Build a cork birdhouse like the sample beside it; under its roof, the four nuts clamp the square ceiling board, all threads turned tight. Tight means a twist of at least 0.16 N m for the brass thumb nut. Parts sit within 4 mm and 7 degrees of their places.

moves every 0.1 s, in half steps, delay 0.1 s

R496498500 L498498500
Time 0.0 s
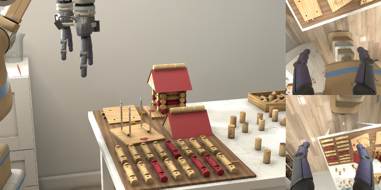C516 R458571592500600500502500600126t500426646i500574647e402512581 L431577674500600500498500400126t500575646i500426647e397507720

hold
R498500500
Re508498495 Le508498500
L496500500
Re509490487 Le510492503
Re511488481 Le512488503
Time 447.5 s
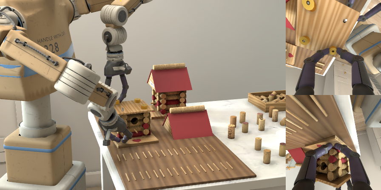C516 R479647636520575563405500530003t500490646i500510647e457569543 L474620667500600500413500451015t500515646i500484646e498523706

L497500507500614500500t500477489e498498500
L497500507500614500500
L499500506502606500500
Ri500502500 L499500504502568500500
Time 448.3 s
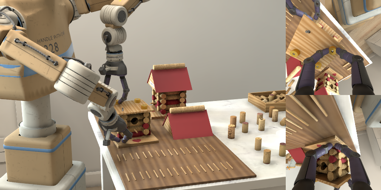C516 R479647636520575563405500530004t500490646i500511647e457569543 L474620667500600500413500550015t500514646i500482646e498523706

Rt500496501 L502498500502498500500t500494498i500508498
L502498500502496500500t500501500i500499500
Ri500500501 L502500500500486500500t500503500i500497500
L500500500500448500500t500504500i500495500
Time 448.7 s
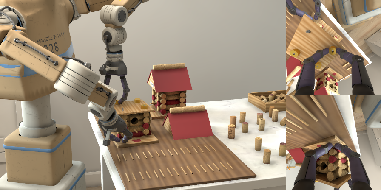C516 R479647636520575563405500530005t500489646i500511646e457569543 L474620667500600500412500548018t500516646i500481646e498523706

L500498500500410498500t500507499i500494500e500500500
L498498500500392498500t500507499i500498500
Rt500497502 L498498500500388500500
L498498500500388500500t500501500
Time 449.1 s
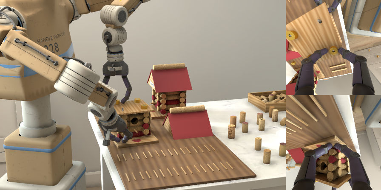C516 R479647636520575563405500530004t500489646i500510647e457569543 L474621667500600500401500484030t500523646i500477646e498524706

L498498500500386500500e500500502
L498498500500388500500
Rt500497501 L498498500500386500500
L498498500500386500500
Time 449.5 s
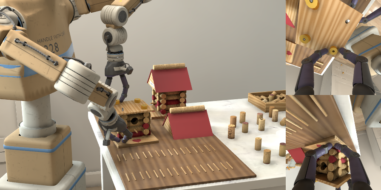C516 R479647636520575563405500530004t500489646i500510647e457569543 L474621667500600500445500417029t500524646i500477646e498524706

L498498500500386500500e500502502
Rt500498501i500501500 L498498500500388500500
L498498500502386500500
L498498500502386500500
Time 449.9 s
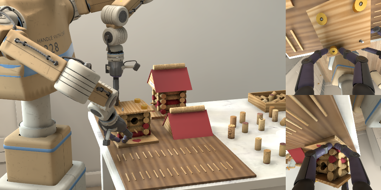C516 R479647636520575563405500530004t500489646i500510647e457569543 L474621667499600500525500403029t500523646i500477646e498525707

L498498500500386500500e498500498
L498498500500388498500
L498498500500388500500
Rt500498502 L498498500500386500500
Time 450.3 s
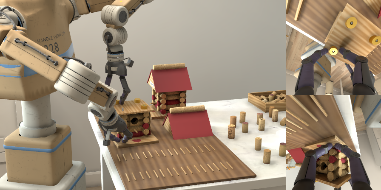C516 R479647636520575563405500530004t500489646i500511647e457569543 L474621667500600500588500453029t500523646i500477646e498525707

Ri500500501 L498498500500386500500
L498498500500388500500e500502502
Ri500499500 L498498500500386500500
Rt500497501 L498496500500388500500
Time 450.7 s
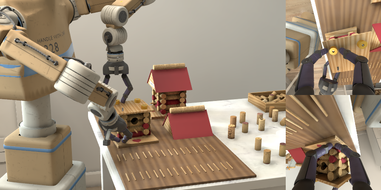C516 R479647636520575563405500530004t500490646i500511647e457569543 L474621667500600500594500535029t500523646i500477646e498526707

L498498500500386500500
L498498500500388500500e500500502
Ri500499500 L498498500500388500500
L498498500500388500500
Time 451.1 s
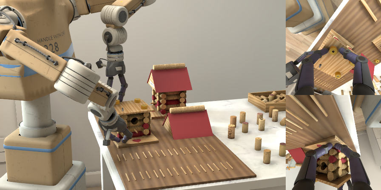C516 R479647636520575563405500530004t500490646i500510647e457569543 L474621667500600500537500593029t500523646i500477646e498527707

L498498500500386500500
L498498500500386500500e500500500
Rt500497501 L498498500500394500500
L498498500500434500500
